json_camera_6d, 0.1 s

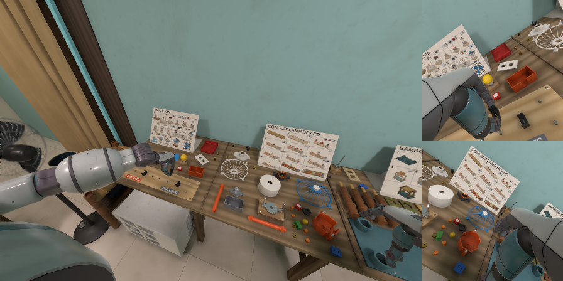R 554 314 467, 1 80 60, 34 -57 75, 119, tips 21 -14 152, 30 130 154, 6 130 154. L -240 176 823, 0 80 60, -27 58 -77, 12, tips 21 -36 153, 23 -81 155, 9 -56 79. Base. Camera 1551, 0 -80 -60
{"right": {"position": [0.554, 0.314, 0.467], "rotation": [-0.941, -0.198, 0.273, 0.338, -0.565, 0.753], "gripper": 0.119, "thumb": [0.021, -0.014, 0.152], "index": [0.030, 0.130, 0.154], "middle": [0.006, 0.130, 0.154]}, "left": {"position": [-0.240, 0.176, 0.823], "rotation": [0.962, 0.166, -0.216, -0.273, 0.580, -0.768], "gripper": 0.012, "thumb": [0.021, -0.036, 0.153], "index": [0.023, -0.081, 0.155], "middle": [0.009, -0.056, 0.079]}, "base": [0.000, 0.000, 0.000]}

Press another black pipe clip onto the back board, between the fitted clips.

{"right": {"position": [0.554, 0.314, 0.467], "rotation": [-0.941, -0.197, 0.274, 0.338, -0.564, 0.753], "gripper": 0.119, "thumb": [0.021, -0.014, 0.152], "index": [0.030, 0.130, 0.154], "middle": [0.006, 0.130, 0.155]}, "left": {"position": [-0.267, 0.203, 0.840], "rotation": [0.955, 0.182, -0.236, -0.298, 0.576, -0.761], "gripper": 0.000, "thumb": [0.022, -0.051, 0.149], "index": [0.025, -0.067, 0.151], "middle": [0.009, -0.055, 0.080]}, "base": [0.000, 0.000, 0.000]}
